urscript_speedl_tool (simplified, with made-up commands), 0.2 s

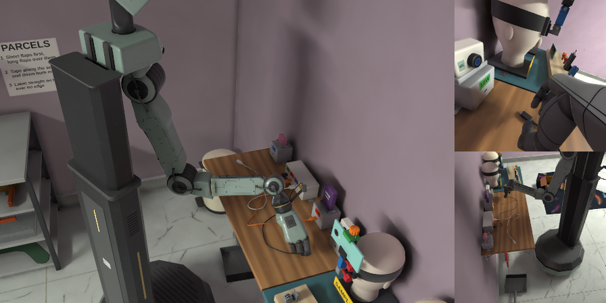R 303 1213 1030, 31 95 5, 21 -1 -98, 18, tips 22 31 129, 23 82 131, 8 53 89, -13 48 80. Base. Camera 1244, 1 60 80, 100 -2 0

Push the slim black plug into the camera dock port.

speedl(in_tool([0.000, 0.000, 0.000, 0.01, 0.00, 0.00]), a=5)
rq_move(217)
set_thumb([0.000, 0.000, 0.000])
set_index([0.000, 0.000, 0.000])
set_middle([0.000, 0.000, 0.000])
set_ring([0.000, 0.000, 0.000])
set_base([0.000, 0.000, 0.00])
